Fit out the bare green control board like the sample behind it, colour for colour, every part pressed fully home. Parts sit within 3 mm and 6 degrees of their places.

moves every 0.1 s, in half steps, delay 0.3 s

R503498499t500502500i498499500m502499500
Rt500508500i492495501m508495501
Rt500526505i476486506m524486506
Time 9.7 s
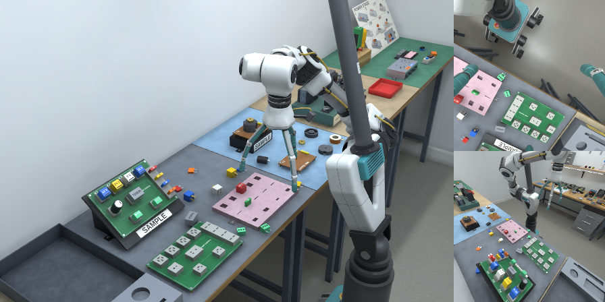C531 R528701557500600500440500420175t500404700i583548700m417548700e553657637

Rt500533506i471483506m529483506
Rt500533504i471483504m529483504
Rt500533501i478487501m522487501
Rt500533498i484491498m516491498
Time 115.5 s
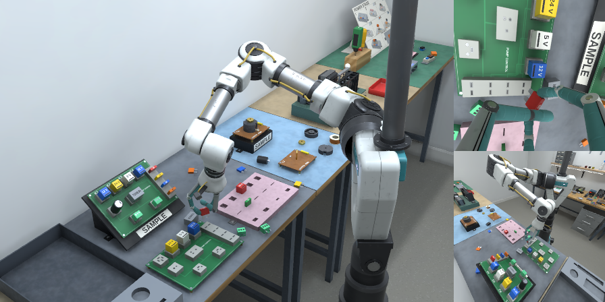C531 R477758583477592532448461576037t500532676i518511699m481510699e515652637

R516534499523468525500
R512540499514478516500
R508530497507488508500
hold
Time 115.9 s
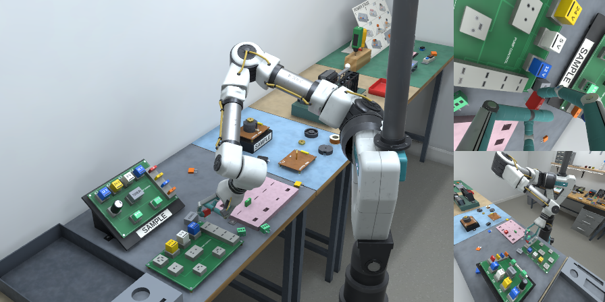C531 R479761584454579540440439552037t500532676i518511699m481510699e510650628

hold
R503498499
hold
hold
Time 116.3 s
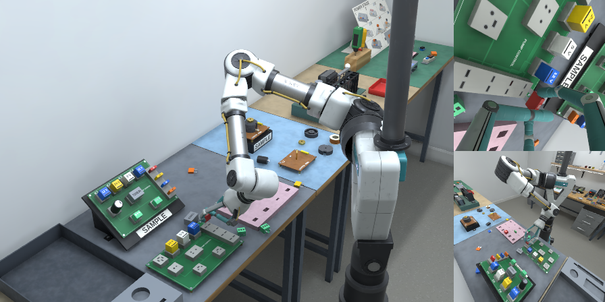C531 R479765584447575540440434545037t500532676i518511699m481510699e506654623

hold
hold
R500498500
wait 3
R504504497
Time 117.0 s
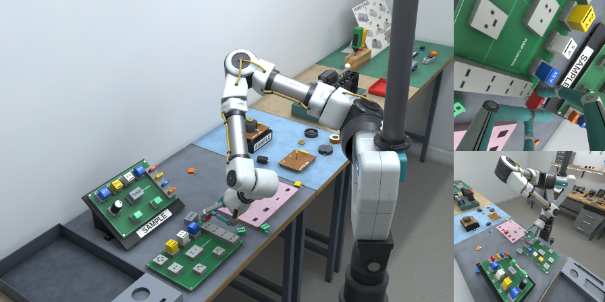C531 R479765584447575540440434545037t500532676i518511699m481510699e506654623

R503508499501498498500
R503512499
R501508498499498497500
R502506496
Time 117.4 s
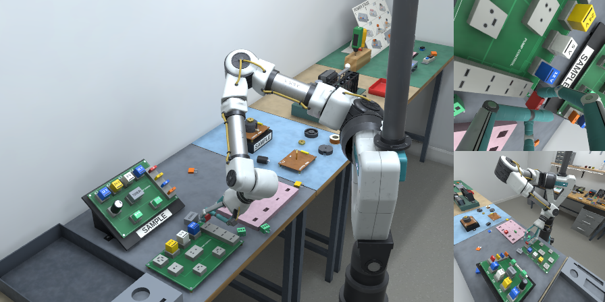C531 R479766585447575540440434545037t500532676i518511699m481510699e506654623

R501504498
R501504498
R501502498
R501502498
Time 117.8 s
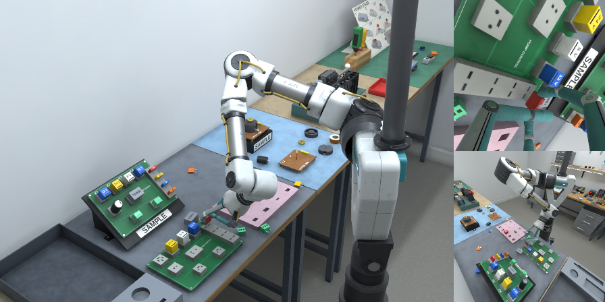C531 R479768585448576539439435545037t500532676i518511699m481510699e506655623

hold
R503504499e500498500
R504504497
hold
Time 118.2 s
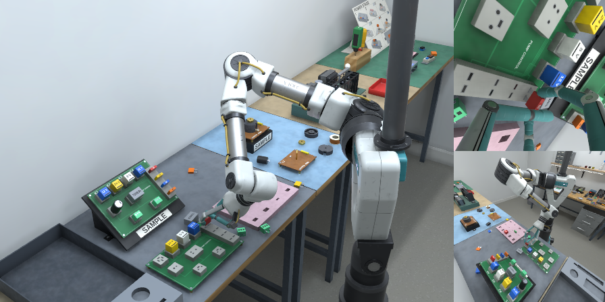C531 R479769585448576539439435544037t500532676i518511699m481510699e506656623

R502502496
hold
hold
hold
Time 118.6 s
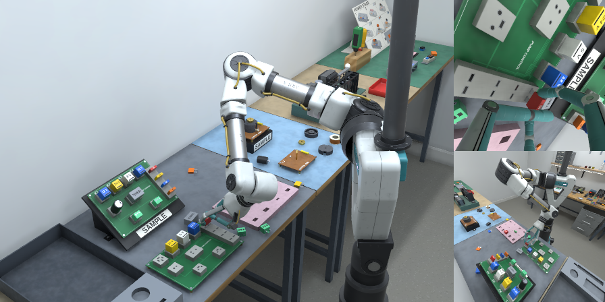C531 R479769585447576539439435544038t500532676i518512699m481511699e506656622

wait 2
Rt500488510i499496501m504497501
Ri499494501m506496501
Rt500490508i498492501m508494501
Ri495494499m510495499
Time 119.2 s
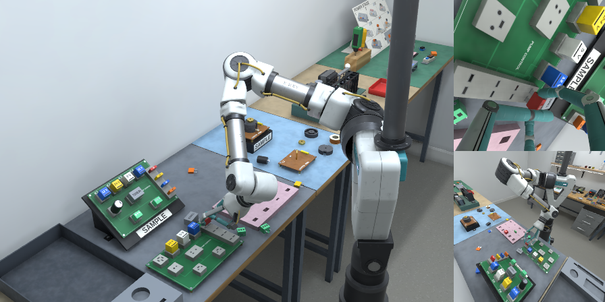C531 R479769585447576539439435544038t500532676i518512699m481511699e506656622

Rt500494504i492497498m511496498
R501500498t500492505i490501496m511498496
hold
hold
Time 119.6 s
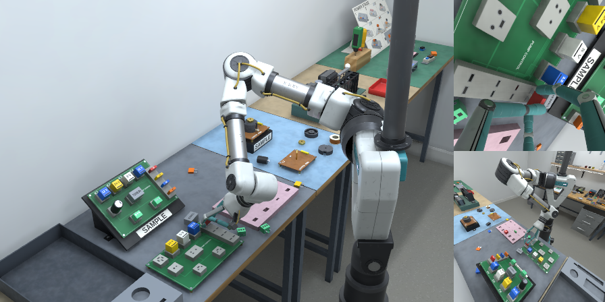C531 R479769585447576539439435544029t500522685i520506701m482509702e506656622

Rt500497502i496505499m501503497
Rt500495503i494508499m501505497
Rt500493504i492509499m502505497
Rt500490505i490507498m504503498
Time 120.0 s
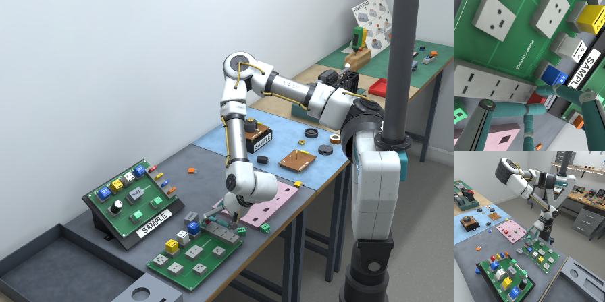C531 R479769585447576539439435544029t500521686i520507700m482509701e506656622

Rt500488505i488502497m507500499
Rt500486507i488498497m509497501
R501502498
R501506498
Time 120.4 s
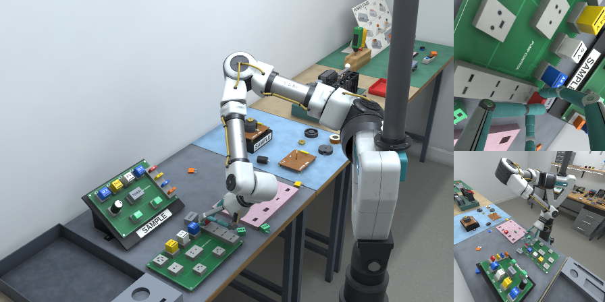C531 R479769584447576539439435544033t500521686i519514700m480513698e506656622

R500510500t500501501i498495499m503498499
R500512500t500501502i497493499m505497498
R500512500i495492499m507496497
R503510499t500495505i493494499m509496497
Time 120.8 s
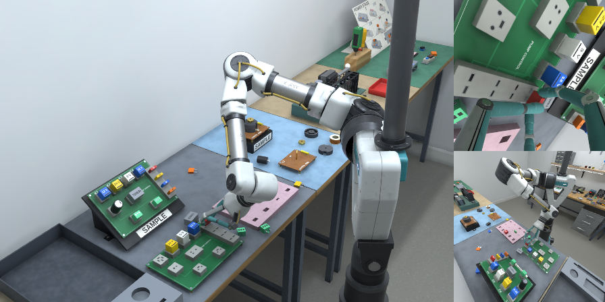C531 R479769584447576539439434544029t500519686i518512700m481511700e505656622

R504510497t500489507i491497498m510495496
R504512497t500484508i490500497m512494496
R503512499501500498500
R503510499t500492503i498504499m502499500
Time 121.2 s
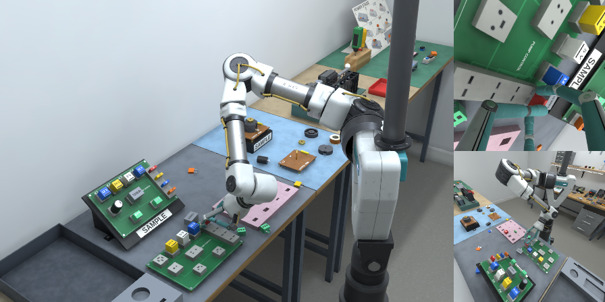C531 R479770585447575539439434544032t500525685i519507700m481511700e505657622

R501504498t500488505i497506499m504499500
R500500500t500484508i495507499m506498500
Rt500482510i493506499m508497500
Rt500482510i492503499m510498499
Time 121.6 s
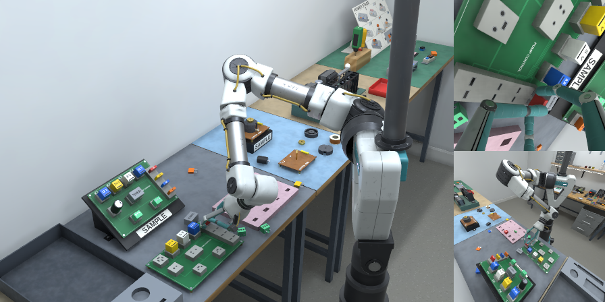C531 R479771584447575539439434544032t500525683i519508700m481511699e505657621

Ri490499499m511499498
hold
hold
Rt500516489i507504500m491505500
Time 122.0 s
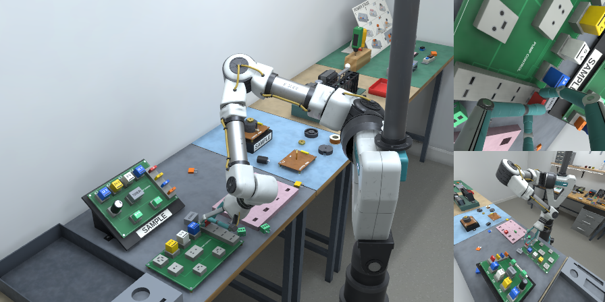C531 R479770585447575539439434544030t500521684i519513700m481508701e505657622

Rt500517488i511507500m489507500
Ri511506499m488506499
Rt500504496i509505500m495503500
Ri509505501m501500500
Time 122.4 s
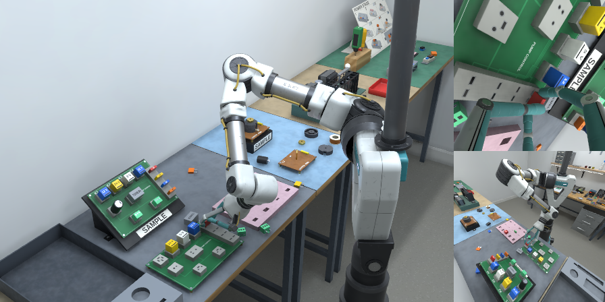C531 R479771584447575539439434544032t500522684i519514700m480509701e505657622

R500496496i508505502m503498500
Ri507505503m503498500
Ri504504503
Ri503503503
Ri503503502
